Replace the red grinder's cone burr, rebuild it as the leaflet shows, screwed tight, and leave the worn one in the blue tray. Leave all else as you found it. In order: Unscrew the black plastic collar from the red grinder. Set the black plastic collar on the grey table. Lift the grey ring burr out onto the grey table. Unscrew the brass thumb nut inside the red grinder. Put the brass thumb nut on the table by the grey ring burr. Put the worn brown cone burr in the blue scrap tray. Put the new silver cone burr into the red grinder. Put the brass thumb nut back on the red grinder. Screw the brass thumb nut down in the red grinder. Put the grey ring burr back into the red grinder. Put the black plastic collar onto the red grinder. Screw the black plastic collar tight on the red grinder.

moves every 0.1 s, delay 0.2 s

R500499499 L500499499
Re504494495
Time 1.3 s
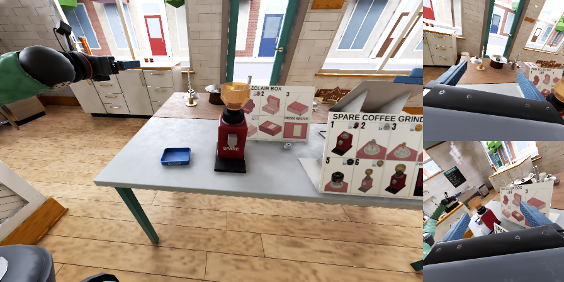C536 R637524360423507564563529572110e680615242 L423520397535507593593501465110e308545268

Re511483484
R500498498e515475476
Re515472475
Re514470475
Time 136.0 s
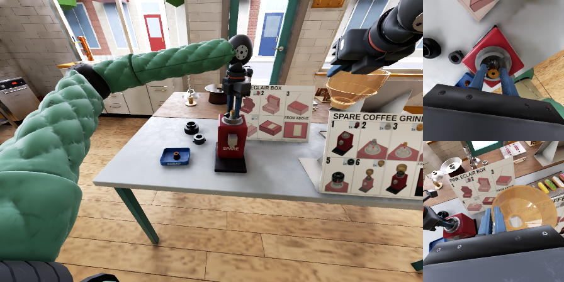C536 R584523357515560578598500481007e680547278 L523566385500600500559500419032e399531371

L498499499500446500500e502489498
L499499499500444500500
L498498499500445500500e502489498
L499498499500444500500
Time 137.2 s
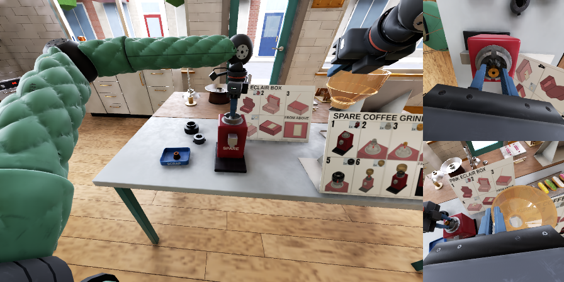C536 R584522357515560578598500481007e680547278 L523566385500600500517499599032e398515367

L499498499500445499500e504486496
L499499499500445500500
L499498500500445500500e505487496
L499498499500445499500
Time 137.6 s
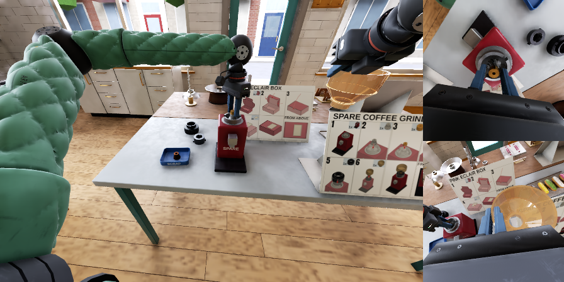C536 R584522357515560578598500481007e680547278 L523566385500600500442500582032e398509364

L498498499500444499500e504485495
L498499499500444499500
L499498499500445500500e507484495
L499499499499445500500
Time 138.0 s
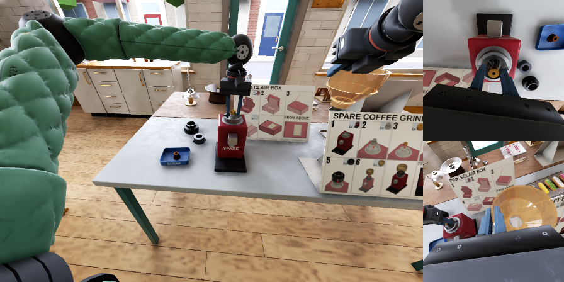C536 R584522357515560578598500481007e680547278 L523566385500600500401500517032e398502362

L499498499500456500500e507487496
L499499500500477499500
L499498499
L498499499500499500500
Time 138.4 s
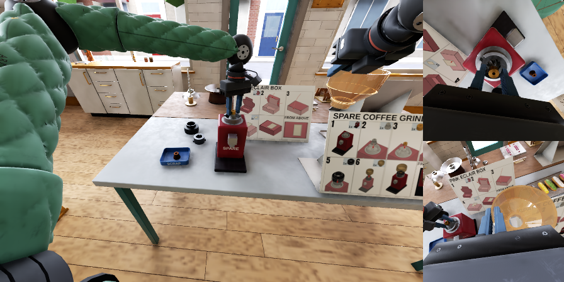C536 R584522357515560578598500481007e680547278 L523566385500600500412500452032e400495359

hold
hold
L500498499500501500468
hold
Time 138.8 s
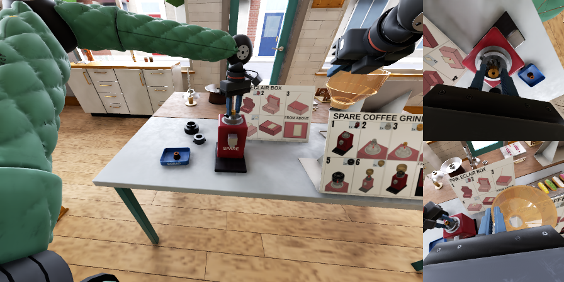C536 R584522357515560578598500481007e680547278 L523566385500600500413500450032e400495358

hold
hold
L499499500500512499500
L499499499500533499500e500515508
L499499500500550500500
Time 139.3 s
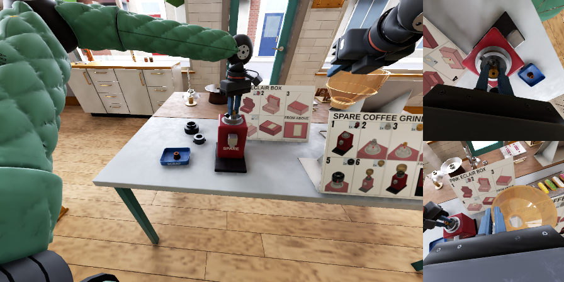C536 R584522357515560578598500481007e680547278 L523566385500600500413500451019e400495358

L499499500500555500500e500522511
L500499500500557499500
L500499500500558500500e500521510
L500499500500558500500
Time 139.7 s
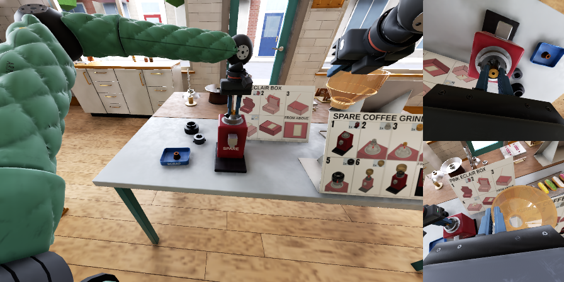C536 R584522357515560578598500481007e680547278 L523566385500600500400500507019e399500361

L500499499500557500500e500520509
L500499499500558500500
L500499499500558500500e502521509
L500499499500558499500
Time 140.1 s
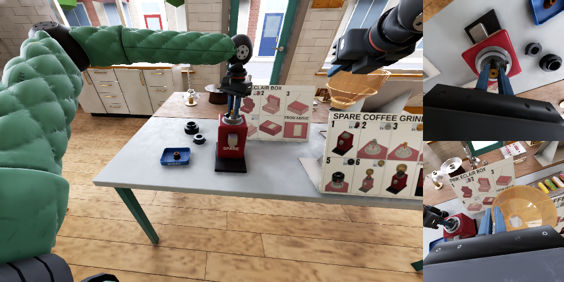C536 R584522357515560578598500481007e680547278 L523566385500600500436500577019e398508364

L500499499500557500500e503519508
L500499499500557500500
L500499499500557500500e503518507
L500499499500558500500
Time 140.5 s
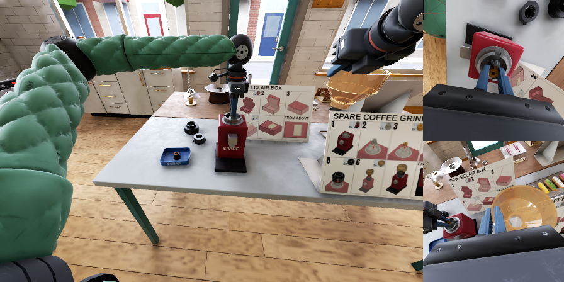C536 R584522357515560578598500481007e680547278 L522566385500600500511500599019e398515366

L500499499500557500500e503516506
L500499499500557500500
L500499498500558500500e504516506
L500499498500550500500
